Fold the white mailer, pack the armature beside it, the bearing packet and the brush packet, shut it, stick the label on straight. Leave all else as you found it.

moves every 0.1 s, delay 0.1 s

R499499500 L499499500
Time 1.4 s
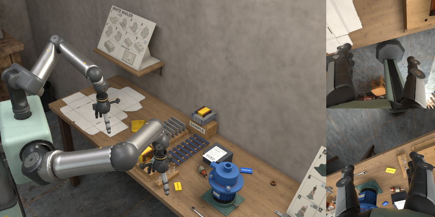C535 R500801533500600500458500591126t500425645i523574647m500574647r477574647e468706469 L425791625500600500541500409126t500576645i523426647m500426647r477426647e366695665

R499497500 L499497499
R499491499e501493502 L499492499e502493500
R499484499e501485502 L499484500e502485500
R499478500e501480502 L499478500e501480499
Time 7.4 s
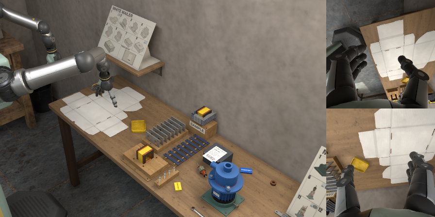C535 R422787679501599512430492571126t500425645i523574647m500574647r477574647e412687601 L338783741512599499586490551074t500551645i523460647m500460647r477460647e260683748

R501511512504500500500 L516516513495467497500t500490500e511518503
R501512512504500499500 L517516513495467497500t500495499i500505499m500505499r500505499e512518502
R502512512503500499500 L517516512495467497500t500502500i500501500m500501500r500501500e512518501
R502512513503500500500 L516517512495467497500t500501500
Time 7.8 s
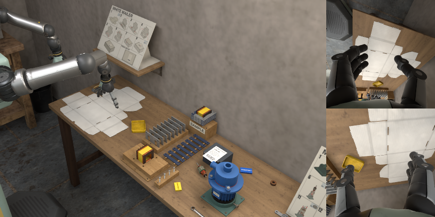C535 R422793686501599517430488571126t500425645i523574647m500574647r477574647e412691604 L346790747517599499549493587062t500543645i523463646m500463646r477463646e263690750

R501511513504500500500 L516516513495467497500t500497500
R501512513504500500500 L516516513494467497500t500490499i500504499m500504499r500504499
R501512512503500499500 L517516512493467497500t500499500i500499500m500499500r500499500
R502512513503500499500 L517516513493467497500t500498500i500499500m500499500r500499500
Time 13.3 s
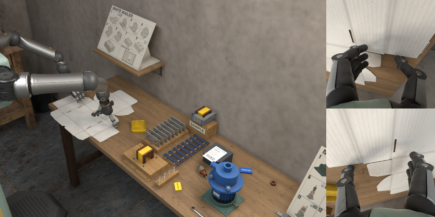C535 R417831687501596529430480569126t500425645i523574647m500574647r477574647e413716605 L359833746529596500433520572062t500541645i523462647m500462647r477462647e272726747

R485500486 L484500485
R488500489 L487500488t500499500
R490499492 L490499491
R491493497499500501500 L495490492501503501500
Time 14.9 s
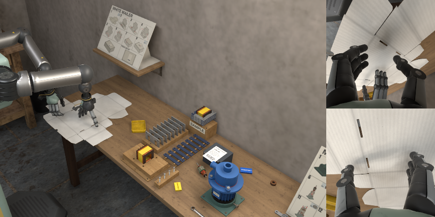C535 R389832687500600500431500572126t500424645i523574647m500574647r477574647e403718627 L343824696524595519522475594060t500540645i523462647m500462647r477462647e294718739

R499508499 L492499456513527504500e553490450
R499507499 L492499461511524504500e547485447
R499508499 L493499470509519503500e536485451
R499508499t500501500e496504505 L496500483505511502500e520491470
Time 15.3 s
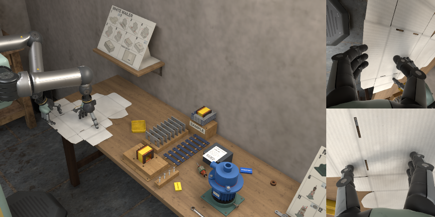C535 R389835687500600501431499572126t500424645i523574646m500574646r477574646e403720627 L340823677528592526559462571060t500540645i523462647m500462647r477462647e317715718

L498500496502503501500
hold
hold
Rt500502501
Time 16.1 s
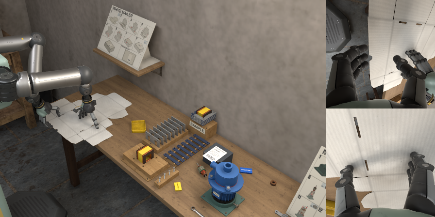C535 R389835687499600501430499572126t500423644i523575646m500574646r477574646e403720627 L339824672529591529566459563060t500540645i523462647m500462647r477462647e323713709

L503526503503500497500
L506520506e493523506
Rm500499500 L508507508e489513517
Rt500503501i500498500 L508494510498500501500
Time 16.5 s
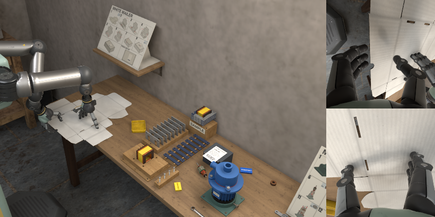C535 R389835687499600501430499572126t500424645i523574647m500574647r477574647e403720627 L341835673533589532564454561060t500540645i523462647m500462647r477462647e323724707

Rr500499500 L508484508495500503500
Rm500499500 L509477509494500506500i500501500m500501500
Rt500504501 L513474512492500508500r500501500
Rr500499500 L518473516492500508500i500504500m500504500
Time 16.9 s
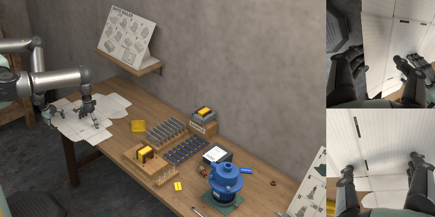C535 R389835687500600501431499572126t500423645i523574646m500574646r477574647e403720627 L344831677530591528566459564063t500540645i523459647m500459647r477461647e318718716

Rt500504502 L522474520493500507500i500505500
Rm500498501 L524480522495500504500i500506500m500505500r500504500
L526487524i500506499m500506499
Rt500505502r500498501 L526496524r500505499
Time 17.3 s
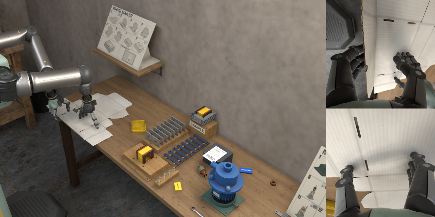C535 R389835687500600501431499572126t500423644i523575646m500574646r477574646e403720627 L352820685519596518570474567063t500540645i523460647m500459647r477459647e311708726

Ri500497502 L526504524500499500500i500505499
L522511522m500505499r500504499e501504500
L519515519i500504500m500504500r500504500
L513513513m500504500
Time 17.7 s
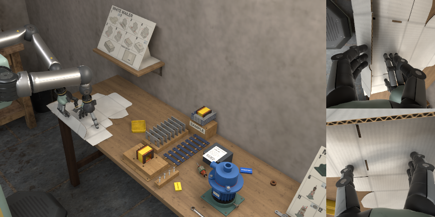C535 R389835687500600501431499572126t500424645i523575646m500575646r477574646e403720628 L362822694518597517569475567060t500540645i523462646m500462646r477461646e309708727

Rt500505502
L500500501r500505500
Rm500497501r500498501 L492491494501500499500r500506500
L484481486500500500500
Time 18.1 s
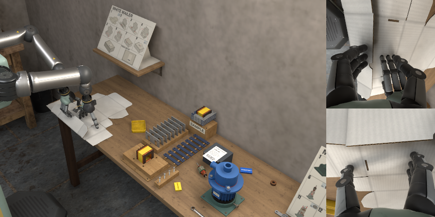C535 R389835687500600501431499572126t500424645i523575647m500574646r477574646e402720628 L364823696517597516570476567061t500540645i523462646m500462646r477461646e309709727

L478473478497499503500
Ri500496501m500497502 L472472478495499505500i500501500
L468475484494500507500i500498500m500500501r500499500
L461483491494500507500m500498500r500497500
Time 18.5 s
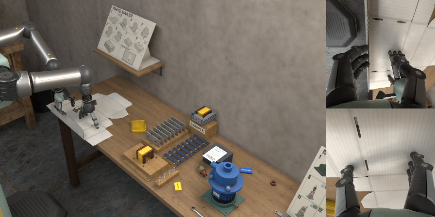C535 R389835687500600501431499572126t500424645i523574647m500574646r477574646e403719628 L355814689514598512570482569057t500540645i523465646m500465646r477466646e307704729

Rt500506503 L450493497494500507500i500497500m500497500e477494518
L443501501494500507500r500497500e471499522
Rr500497502 L441503503494500506500e466503524
L443505502494500506500e466506522
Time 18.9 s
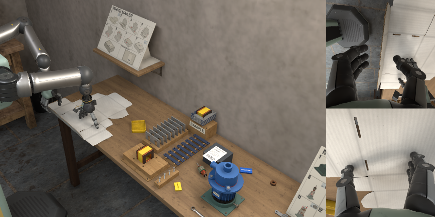C535 R389835687500600501431499572126t500424645i523574646m500574647r477574646e403720627 L335810686504600504572495570059t500540645i523463646m500463646r477463646e297701737

L446508501494500506500e467508519
L459516501496500505500
Rt500506502i500497502r500498501 L478526501498500503500
L492531500
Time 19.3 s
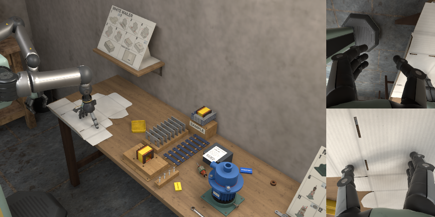C535 R389835687500600501431499572126t500424645i523574646m500574647r477574647e403720627 L312814687497600496572505569060t500540645i523462646m500462646r477462646e284705745

Rr500498500 L498531500
L499522500
Rm500497500 L499510500
Ri500496501 L500501500500500500500
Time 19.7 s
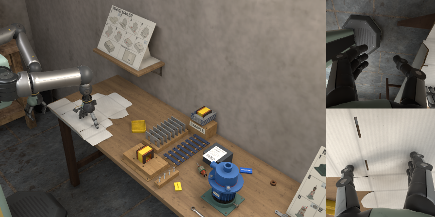C535 R389835687500600501431499572126t500424645i523574647m500574647r477574647e403720627 L310827687495600495572507570060t500540645i523462646m500462646r477462646e283715745

Rt500507502
hold
hold
Rt500507503 L504500510
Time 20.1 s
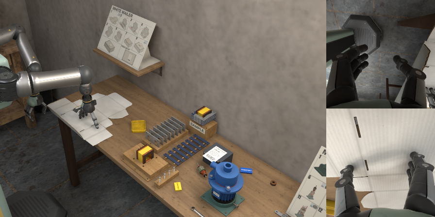C535 R389835687500600501431499572126t500424644i523574646m500574646r477574646e403720627 L310827687495600495572507570060t500540645i523462646m500462646r477462646e283715745

Rm500497502r500497501 L507500519
L510500522e491492505
L513499521e496492502
L515498518e498492502
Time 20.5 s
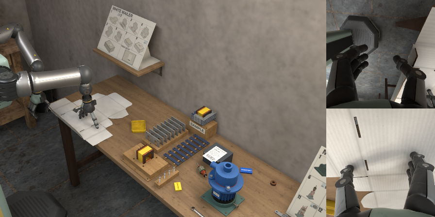C535 R389835687500600501431499572126t500424644i523574646m500574646r477574646e403720627 L314827695495600495572507569060t500540645i523462646m500462646r477462646e280713746

L516497514
L520496510
Rt500508503 L523495506
Ri500496502 L526495500
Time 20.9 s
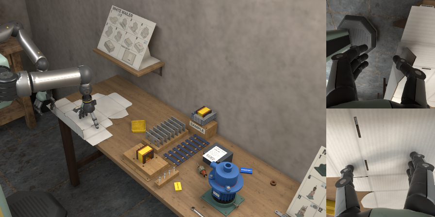C535 R389835687500600501431499572126t500424645i523574646m500574647r477574646e403720627 L321826701495600495571507570059t500539645i523462646m500462646r477462646e281710746

Rt500508504 L528495493t500501500
L530496484
Ri500496502 L529497478t500505500
Rt500505502 L525499471t500507500
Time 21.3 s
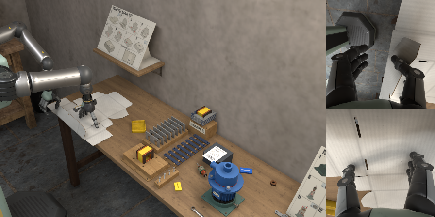C535 R389834688498600503431497572126t500427646i523574647m500574647r477573646e403719626 L330823698495600496570506571054t500534644i523462646m500462646r477462646e288710743

Rt500504501r500498501 L519502467t500509501
Rt500504501m500499500r500500501 L506504471t500509500
Ri500498500r500501500 L499502475t500507500e516504488
Rt500503501i500498500m500499500 L497501485t500505500e509501493
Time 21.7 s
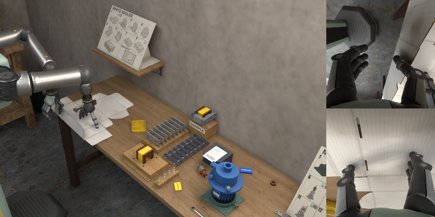C535 R389834688499600501431499572126t500426646i523573647m500573647r477573647e403719628 L336824685495600495571507570061t500541645i523462646m500462646r477462646e298713737

L498499496
Rm500499501 L499495510t500501500
Rt500502501i500498501 L498490521
Rm500499501 L493485526t500499500
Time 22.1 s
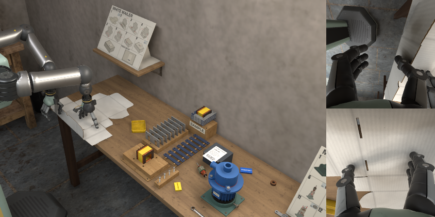C535 R389835687500600501431499572126t500426646i523573647m500574647r477574647e402719628 L336823686495600495572507570063t500543645i523462646m500462646r477462646e299712736

L488481526t500499500
Rt500501501 L484477521t500499500
L481475513t500499501
Rt500501500i500499501r500501500 L481475505
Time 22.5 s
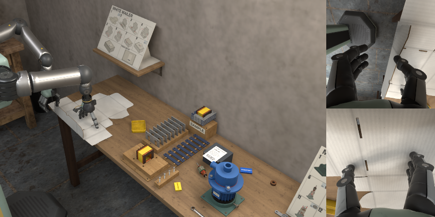C535 R389835688500600501431499572126t500426646i523573647m500574647r477573647e402719628 L330814695496600495572507569061t500541645i523462646m500462646r477462646e289705742

Rt500501500r500501500 L484477501t500499500
L492486499
Ri500499500m500500499
Rt500501500 Lt500499500
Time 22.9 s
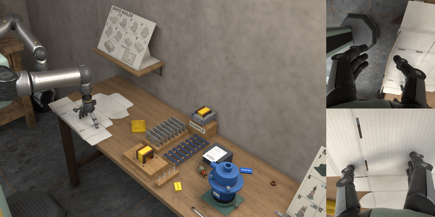C535 R389835688500600501431499572126t500426645i523573647m500574647r477574647e403719628 L325806696496600495572507569060t500540645i523462646m500462646r477462646e282699745

Rt500499500 L500500500
Rr500501499
Ri500500501
L497503504501501499500e497498501
L493509512502501498500
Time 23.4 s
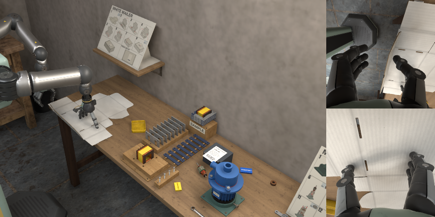C535 R389835688500600501431499572126t500425645i523573647m500573646r477573647e402719628 L325806696495600495572507569060t500540645i523462646m500462646r477462646e283699745

Rm500501501r500502500 L490515519503502496500
Ri500500499 L488518525504503495500
Rt500499499 L488521525505502495500
L494523522504502495500
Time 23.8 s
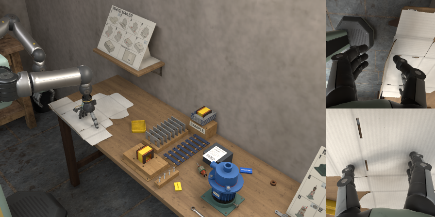C535 R389835688500600501431499572126t500425646i523574647m500574647r477575647e403720628 L321812704500600500574500567060t500539645i523462646m500462646r477462646e276701748

Rt500499499 L501526519504502496500
L509528517504500497500
L514524515502500497500e499521500
Rt500499500 L515519517501500498500e498521499
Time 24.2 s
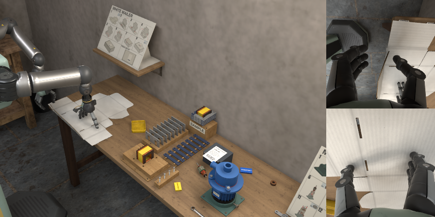C535 R389835688500600501431499572126t500425645i523574646m500574647r477575647e403720627 L321824713506600505575492566060t500539645i523462646m500462646r477462646e272709750

L515512517501500499500
Rt500498500m500499500r500500499 L516506515
L518500512
Rm500500499 L519499509
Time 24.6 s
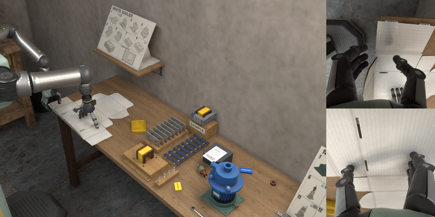C535 R389835688500600501431499572126t500425645i523574646m500574647r477574647e403720627 L328830721508599507575490566060t500539645i523462646m500462646r477462646e272714749

Ri500501500 L520497506
L522496503
Rt500499499 L523495499500500501500
L524495494499500502500r500502500
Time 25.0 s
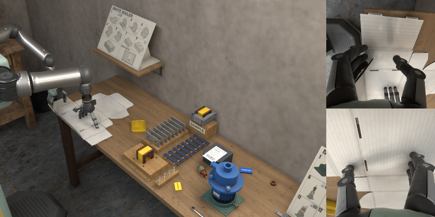C535 R389835688500600501431499572126t500424645i523573646m500574646r477574646e403720628 L336829724508599506575490565060t500539645i523462646m500462646r477460646e277714748

Ri500502500 L524494487498499502500
Rr500500501 L521493479497499503500
L516493473497500504500r500502500
Ri500501500m500500501 L509495469497500504500r500501501e522499487
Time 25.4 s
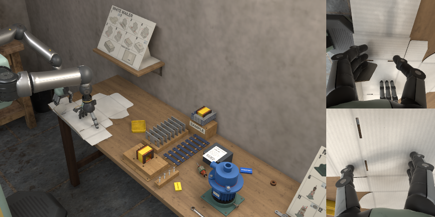C535 R389835688499600501431499572126t500424645i523574647m500574646r477574646e403720628 L345827720505600504575494566060t500539645i523462646m500462646r477462646e287714743

L503497467
Rm500499501 L497500470499500501500
L496501479
L498500490
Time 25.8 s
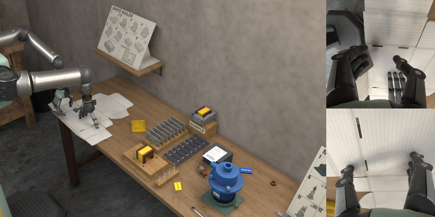C535 R389835688499600501431499572126t500425645i523574647m500575647r477575647e403719628 L349825707501600500575499566060t500539645i523462646m500462646r477464647e295715739

L499497503r500498500
Rr500499500 L499491516
L497485524r500497499
L492482525
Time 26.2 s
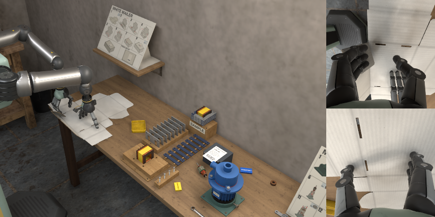C535 R389835688499600501431499572126t500425645i523574647m500574647r477575647e403719628 L348824704500600500575500566060t500539645i523462646m500462646r477464647e294713740

Rt500498500 L488478522
Rr500499501 L484475515r500499500
Rm500499500 L483474509r500501500
L483475503r500501500
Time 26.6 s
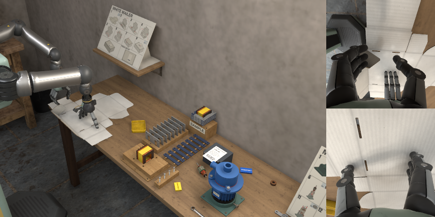C535 R389835688499600501431499572126t500424645i523574647m500574647r477574646e403719628 L343814715501600500575500566060t500539645i523462646m500462646r477461646e285707745

L488481500e490486503
Rt500499499i500502499r500499500
L499498499
hold
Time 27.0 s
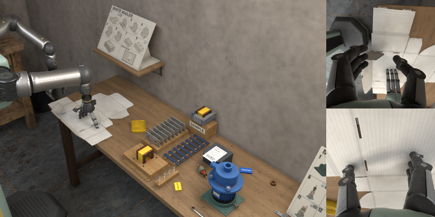C535 R389835688500600501431499572126t500424645i523574647m500574647r477574647e403720628 L337807716501600500575499566060t500539645i523462646m500462646r477462646e279701747

Rt500499499 L500500500
Rt500499499i500501499
hold
hold
L501501500
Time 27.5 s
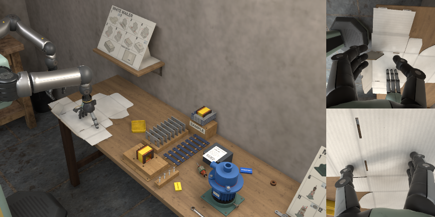C535 R389835688499600501431499572126t500424644i523574646m500574646r477574646e403720627 L337807716500600500575500566060t500539645i523462646m500462646r477462646e279701747

Rm500499501
L500500499
hold
Lr500499500
Ri500501500 Lt500506502i500490502m500494502r500490502
Rt500500501 Lt500517503i500471501m500483503r500471501
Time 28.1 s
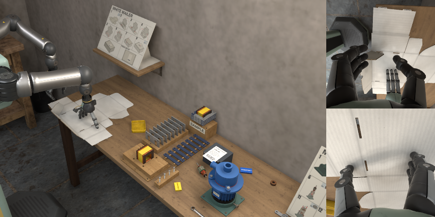C535 R389835688500600501431499572126t500424644i523574646m500574647r477574646e403720627 L338807716500600500575500566060t500539645i523462646m500462646r477462646e279701747

Rr500498501 Lt500526502i500452493m500472501r500452493
Ri500501500 Lt500529499i500455489m500470498r500455488
Li500467486r500468486
Li500482489m500489498r500483489
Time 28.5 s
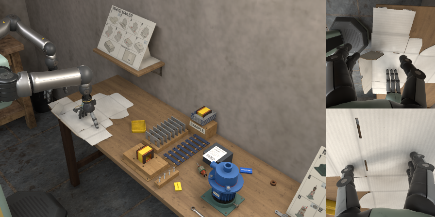C535 R389835688500600501431499572126t500424645i523574646m500574647r477574647e403720627 L338807716500600500575500566106t500561648i523420644m500437649r477419643e279701747

Lt500509497i500487490r500489492
Lt500505499r500493495
R499507497 L501499500499499500500t500501499m500502500r500494495
R499503496 L504500504499494500500t500495500m500506500
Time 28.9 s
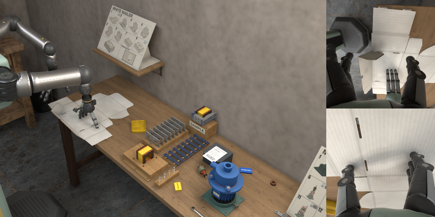C535 R389835688500600501431499572126t500424645i523574647m500574647r477574647e403720628 L338807716500600500575500566126t500575645i523400631m500426647r477401632e279701747

R499497496t500500499 L507500508499489499500t500491500m500509500
R499493493498501499500i500501500 L510500510498485499500t500489500m500510500
R499489490498502498500 L512499512497482498500t500490499m500510499
R499491488498502498500i500499501r500501500 L512499513497481498500t500492499m500511499
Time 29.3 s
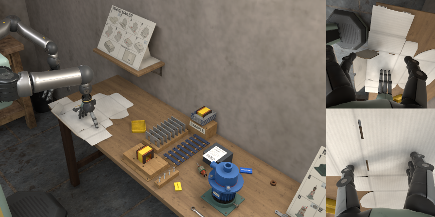C535 R389834687500600500431500572126t500425645i523575646m500574647r477573647e403719627 L340807719501600498567500574117t500569646i523398629m500434647r477398629e279703747

R500497487498502498500i500499500m500500499 L511500512497481498500t500494499m500511500
R500503489498502498500 L511503511496480498500t500494499m500511500
R500508493i500499500 L510505509496479498500t500494500m500511500
R499511497t500500501m500501500 L507507507496480499500t500493500m500512495
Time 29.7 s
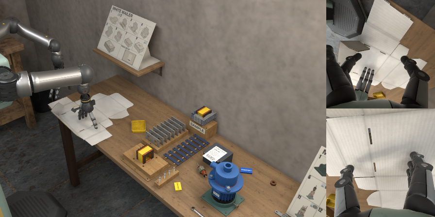C535 R389832682503600497434505575126t500424644i523574647m500573647r477574647e404718625 L346807725505600493539504592093t500559645i523398629m500448646r477398629e277706748

R499511499 L505507506495480500500t500492500m500512490
R499512499r500499500 L505508505495481500500t500491500m500512487
R499515499498501499500 L505509505495480499500t500491498m500509489e497510501
R499514499 L506510506495480499500t500491494m500504493
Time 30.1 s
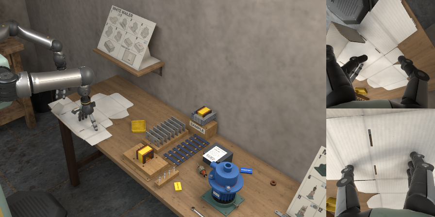C535 R389834681502600499434502575126t500424645i523575646m500574646r477575647e405719624 L349811728509599488510511599069t500551645i523398629m500464638r477398629e276711748

L506511508495480500500t500491492m500502497
L507513509495481500500t500491489
Rt500501500r500498501 L510514511494481500500t500490488
Ri500498501 L511516513494480501500t500496494
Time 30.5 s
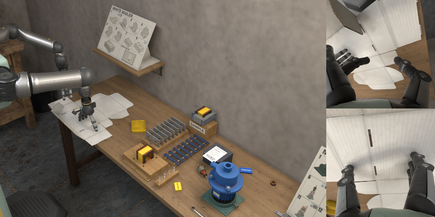C535 R390835681500600500434500575126t500424645i523575646m500574646r477575646e405720623 L352815731513598484480519596053t500539638i523398629m500469631r477398629e274716748

L513519514495480501500t500498496
Rr500497501 L514519514495481501500t500499498
Rt500502500 L513519514495483502500t500499500m500502499
Rm500500501 L511517513496485502500t500498503i500502501m500507498r500501501
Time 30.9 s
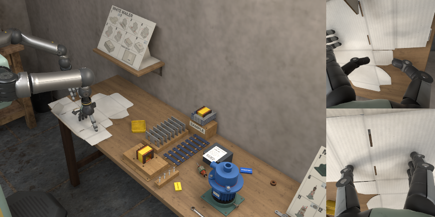C535 R390835681500600501434499575126t500423645i523575646m500574646r477575646e406720622 L357822736517597480455526585048t500534630i523398629m500469631r477398629e278723746

Ri500498501r500497501 L509513510497487501500t500501501i500499500m500501500r500499500
L505507506499492500500t500499500m500501500r500500501
Rt500503501i500497501m500499501 L501502502t500499498m500497501
Rr500496501 Lr500501501
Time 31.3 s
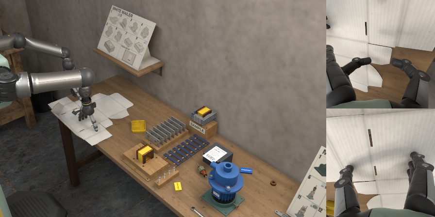C535 R390835681500600501434499575126t500423644i523575646m500575647r477575646e406720622 L362829741519596478437529572044t500533630i523398629m500472630r477397628e282728744

Rt500503502
Rr500496502
Rm500499500
Rt500503502 L500500501
hold
